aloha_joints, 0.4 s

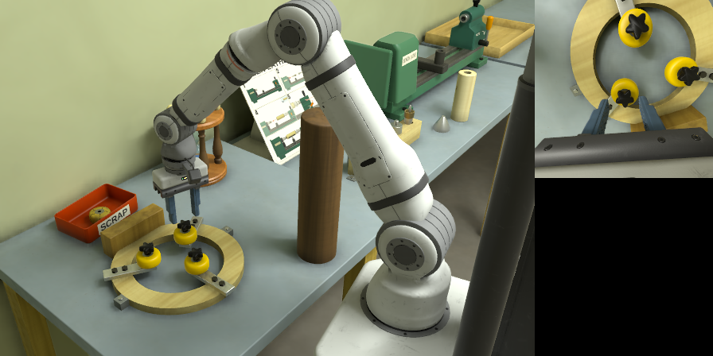R joints 2 29 106 0 44 27, 574 -19 105, 0 0 -100, 48 88 0, 45. Torso joints 582. Base. Camera -84 821 837, 40 -75 -52, -88 -47 0
[0.037, 0.509, 1.857, -0.003, 0.774, 0.465, 0.41, 0.582, 0.000, 0.000, 0.000]

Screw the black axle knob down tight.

[0.037, 0.347, 1.939, -0.002, 0.851, 0.465, 0.89, 0.582, 0.000, 0.000, 0.000]
